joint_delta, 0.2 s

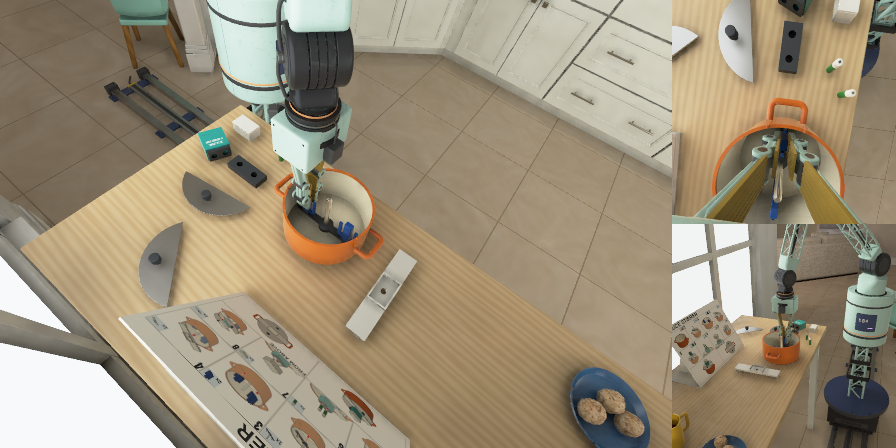R joints 38 43 121 0 16 -38, 541 -397 932, 0 0 -100, 0 100 0, 11. Torso joints 235. Base. Camera 794 -729 1539, -23 45 -86, 78 61 12

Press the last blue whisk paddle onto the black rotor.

R500501500498499502489 B500500500
